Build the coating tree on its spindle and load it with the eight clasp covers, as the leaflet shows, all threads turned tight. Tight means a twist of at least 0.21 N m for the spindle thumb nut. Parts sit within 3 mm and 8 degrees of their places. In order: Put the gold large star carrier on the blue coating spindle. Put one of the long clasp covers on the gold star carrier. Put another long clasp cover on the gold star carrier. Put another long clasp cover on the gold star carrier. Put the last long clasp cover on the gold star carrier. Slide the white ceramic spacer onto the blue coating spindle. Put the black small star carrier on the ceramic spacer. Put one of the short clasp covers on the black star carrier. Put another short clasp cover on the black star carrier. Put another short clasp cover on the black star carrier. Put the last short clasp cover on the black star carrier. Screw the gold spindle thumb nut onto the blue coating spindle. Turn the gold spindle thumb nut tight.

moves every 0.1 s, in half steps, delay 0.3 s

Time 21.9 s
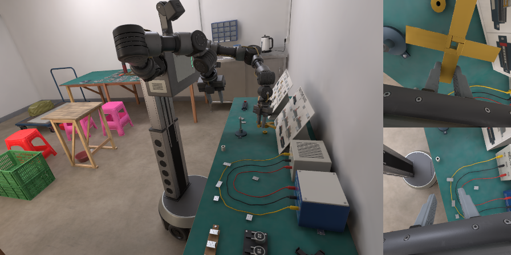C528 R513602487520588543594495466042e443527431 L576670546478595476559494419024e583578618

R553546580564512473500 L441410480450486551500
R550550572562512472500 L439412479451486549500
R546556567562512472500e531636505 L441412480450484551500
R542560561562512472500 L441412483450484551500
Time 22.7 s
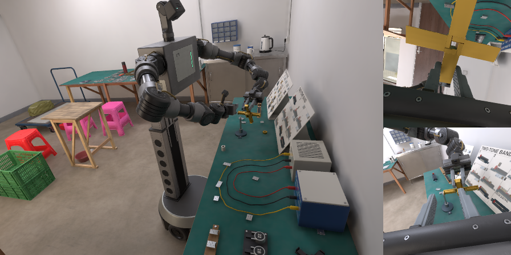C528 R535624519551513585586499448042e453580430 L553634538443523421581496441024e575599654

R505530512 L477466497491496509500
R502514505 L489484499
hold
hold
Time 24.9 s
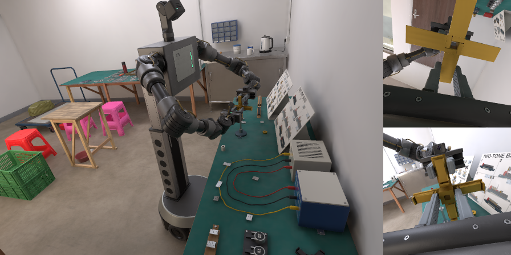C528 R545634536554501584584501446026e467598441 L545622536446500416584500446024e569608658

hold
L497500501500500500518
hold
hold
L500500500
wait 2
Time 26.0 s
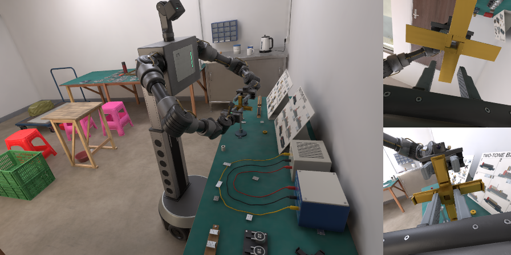C528 R545635536554502584584501446026e467598441 L546622537446500416584500446042e569607659

R487510482476502519500 L546514588519502485500e511432565
R487516482464504529500 L538524586537504472500
R485520481456506536500 L533530583551504464500
R485522481453506538500e542404493 L531534582557504460500
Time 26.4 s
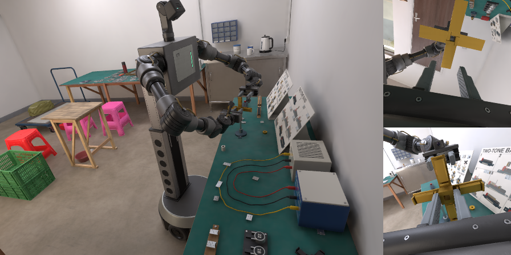C528 R543636534554514583584502445026e466592438 L554624552446508416584500446042e570599670

R485526481450506539500 L529536586558504458500
R486528484450506539500 L530538588558504458500
R486528488450506539500 L529536590558504458500
R490528490450506539500 L529536590560504459500
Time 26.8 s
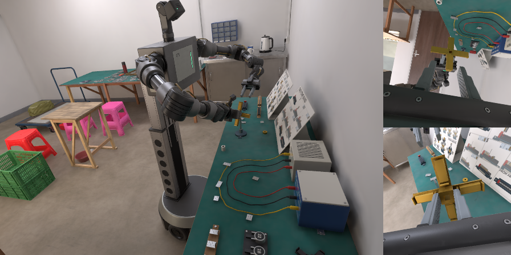C528 R540642529548556568580505440026e475573437 L561631569453553430582498443042e573580678

R489526492450506539500e614408597 L530536593560504459500
R489526494450506539500e611418615 L531534591558504458500
R493522496453506538500e600436628 L530528588556504459500e525452452
R492520498456506536500 L528526585551504464500e526448446
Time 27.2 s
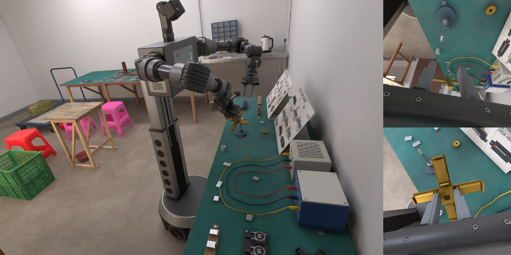C528 R537648527529587539576504435026e496554451 L567639589473588461581499441042e576569676

R494514499463506528500 L523518571540504471500e521452457
R495512502473504522500 L517514554525502484500
R495510504484502514500 L509508534512500490500
L503504515e501482498
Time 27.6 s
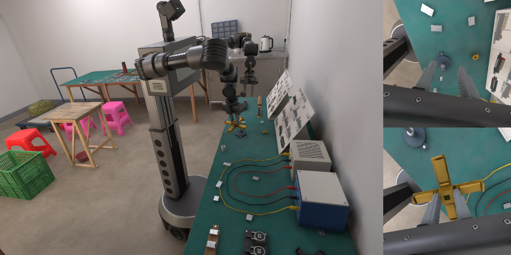C528 R536653526506600507572501431026e514544476 L573644606496600494579500439042e581560667

hold
hold
hold
hold
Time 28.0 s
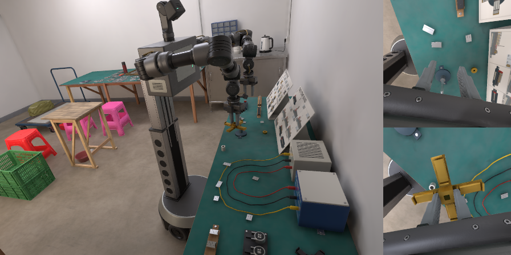C528 R536654526500600500572500430026e517544483 L575646611500600499579499439042e581557667

hold
R498494504
hold
hold
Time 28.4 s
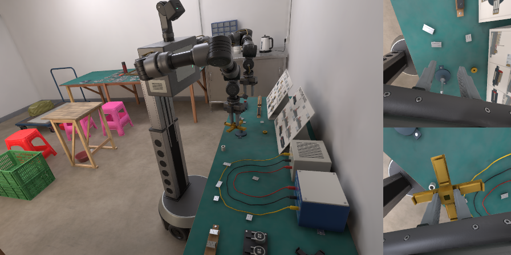C528 R536654526500600500572500430026e517544483 L575645610500600499579499439042e581557667

R500498500
hold
B500500501
B500500508
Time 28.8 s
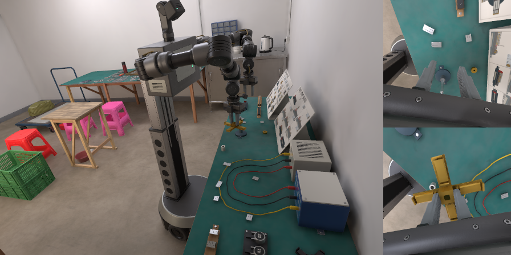C528 R536654526500600500572500430026e517544483 L574645610500600499579499439042e581557667

B500500522
L498500504 B500500537
L499500506 B500500550
R501496507 B500500561
L499500506 B500500567
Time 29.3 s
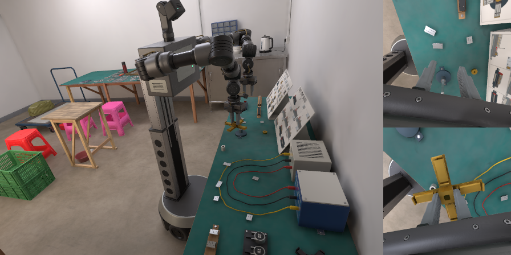C528 R538654530500600500575500433026e523544488 L573645615500600500582500442042e576557675

B500500569
R498496499 B500500570
B500500566
B500500557
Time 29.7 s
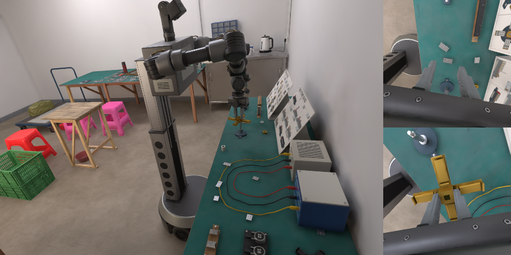C528 R547654549500600500586500448026e541544505 L565646640500600499591500458042e555557699

B500500547
B500500534
L500498496 B500500519
R498498495500500500500 L501498494
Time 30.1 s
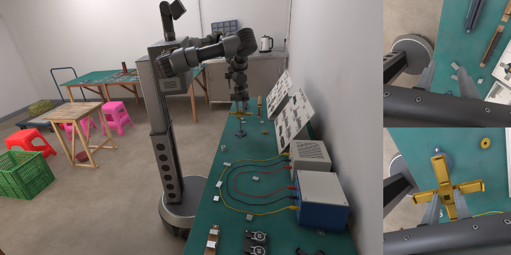C528 R552654569500600500594500466026e554544524 L552646662500600499597499477042e533557717

R499498493
L502498496
hold
hold
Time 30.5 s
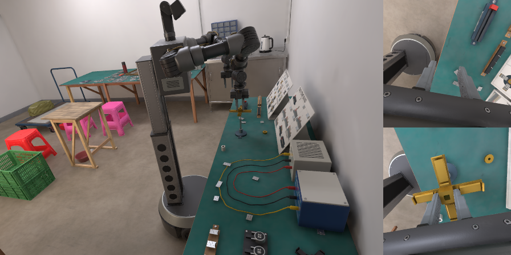C528 R552654574500600500596500471026e556544527 L549645667501600499598499481042e528557720

hold
hold
hold
R500510500
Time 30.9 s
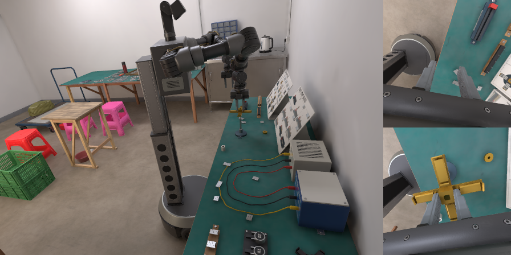C528 R553654574500600500596500470026e556544527 L549645666500600500598499481042e529557720

R501520503
R500522504
R499518502
R499510502
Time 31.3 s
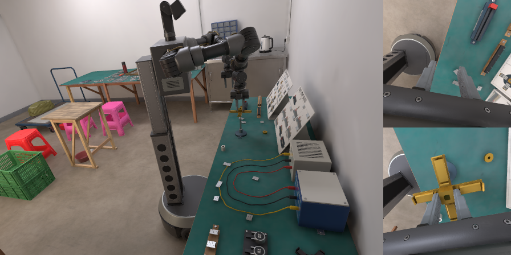C528 R553656574500600500595500470026e556546528 L549645666500600500598499481042e529557720

hold
hold
R498496499
hold
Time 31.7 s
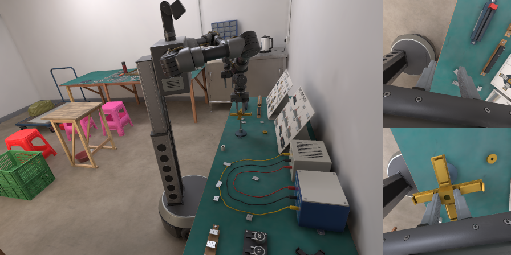C528 R553660575500600500595500470026e556549528 L549645666500600500598499481042e529557720

hold
R501496498
hold
hold
hold
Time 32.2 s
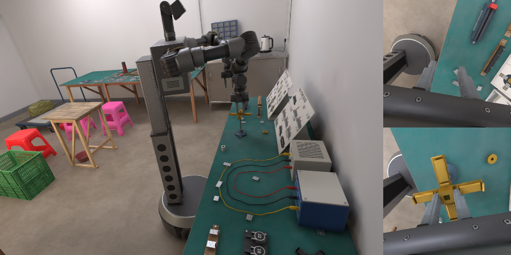C528 R553659574500600500596500470026e556549528 L549645666500600500598499481042e529557720

R497510501500496500500
R496524500500492500500e502530501
R496530500500492500500e503542495
R498528499500494500500e503540490
R499526497e501528498 Le500502500
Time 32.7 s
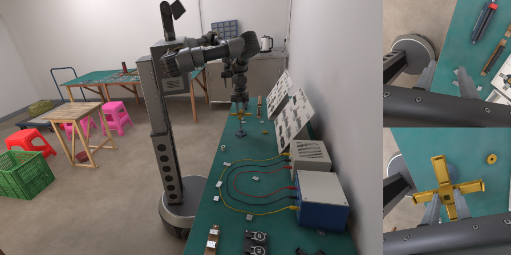C528 R553661574500600500596500472026e557552528 L549645666500600500598499481042e529557720

R498522499
hold
R499506497
hold
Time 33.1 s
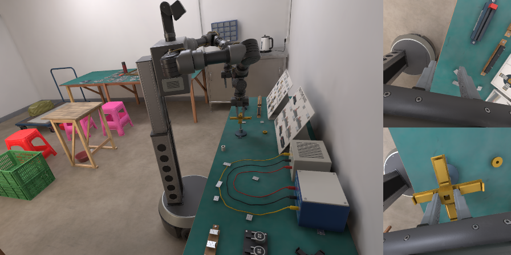C528 R552667575500600500597500476026e557558528 L549645666500600500598500481042e529557720

hold
R499514497
R499534497e499538497
R499550497e498558492
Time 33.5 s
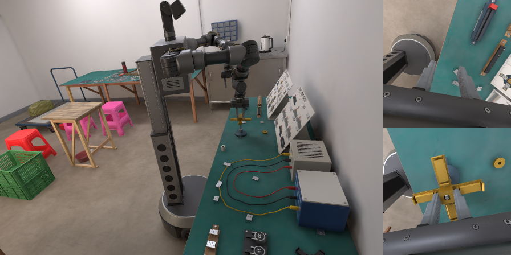C528 R552669575500600500597500476026e557559528 L549645666500600500598499481042e529557720

R499556497e495560497
R499550497e493556496
R499540497e492554494
R497528496
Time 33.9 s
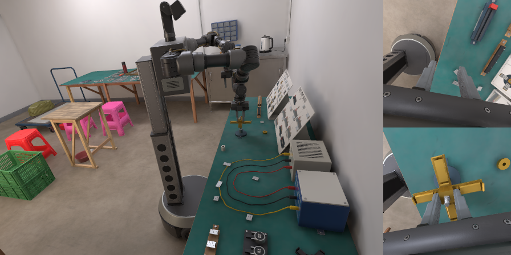C528 R552677575500600500597500476026e556570527 L549645667500600500598499481042e528557720

R499518497
R499508497
hold
hold
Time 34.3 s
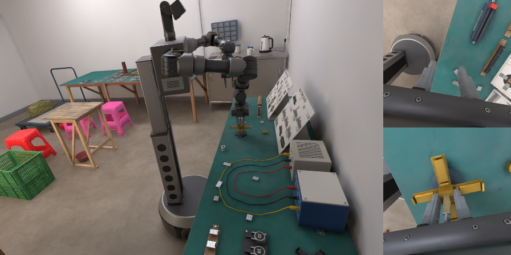C528 R552685575500600500597500476026e555578527 L549645666500600500598499481042e529557720

R499500497500506500500
R498500499499510502500
hold
R498500499500502500500
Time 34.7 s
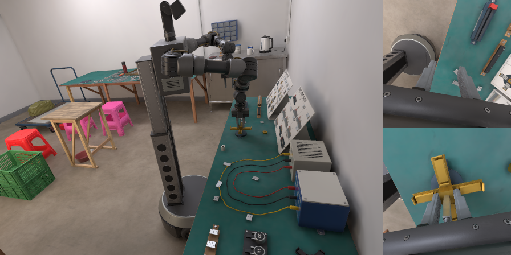C528 R552686575500600500597500474026e555578527 L549645666500600500598499481042e529557720

hold
hold
R498500499500500500511
hold
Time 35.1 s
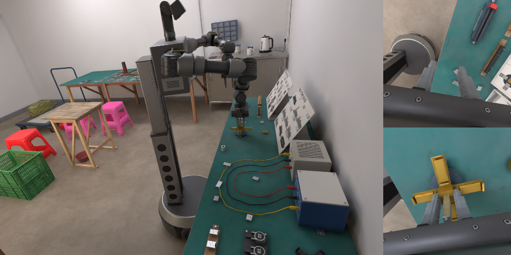C528 R552686575500600499596500471026e555578527 L549645666500600500598499481042e529557720

hold
hold
R500488496
R500468487
R501462460
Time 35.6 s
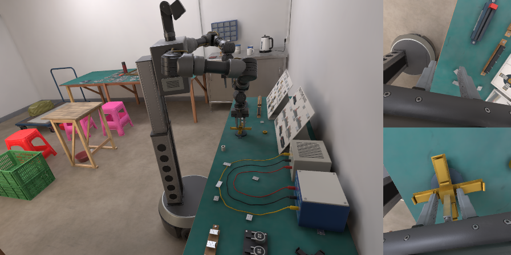C528 R552686575500600499596500471037e555579527 L549645666500600500598499481042e529557720

R500470423500502500500
R498482397500504500500
R499492386502504501500
R500496385502504501500
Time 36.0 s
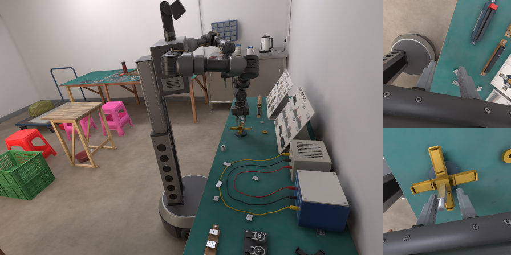C528 R552680566500600499596500471037e556573518 L549645667500600499598499481042e528557720

R496498387500506500500
R495498389500506500500e464504388
R491500389499506502500
R486500386499506502500e447508390
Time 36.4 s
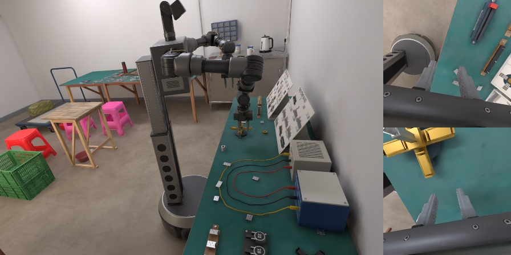C528 R552678542500600500595500467037e553570494 L549645666500600500598499481042e528557720

R481500386500506500500e436508389
R473502388500506500500
R467500392498506499500
R459498399500506500500e418500407
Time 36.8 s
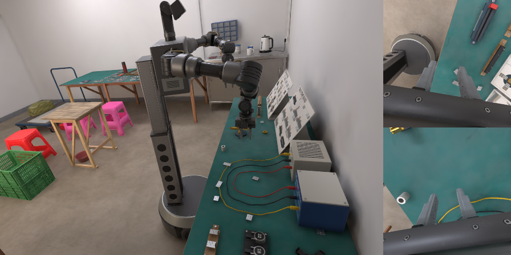C528 R549678518500600500593500463037e541571469 L549645666500600499598499481042e528557720

R451500400500506500500e406504407
R441500401500506500500
R435500409500506500500
R425500415500506500500
